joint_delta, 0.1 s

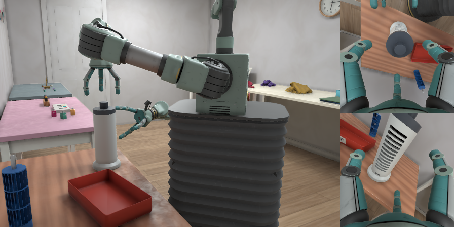R joints 12 31 -22 121 -117 48 -138, 465 -46 896, 47 87 -13, 88 -47 0, 142, tips 0 -82 147, 71 41 147, -71 41 147. L joints 109 20 -88 87 -116 123 -152, 504 71 1066, 0 0 -100, -100 -4 0, 120, tips 0 68 147, 59 -34 147, -59 -34 147. Torso joints 312. Base. Camera -80 1092 1224, 27 -94 -22, -96 -28 0

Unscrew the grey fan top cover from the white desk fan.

R501500500498501500500500 L496500500501499496503501t500500500i500500500m500500500 B500500500
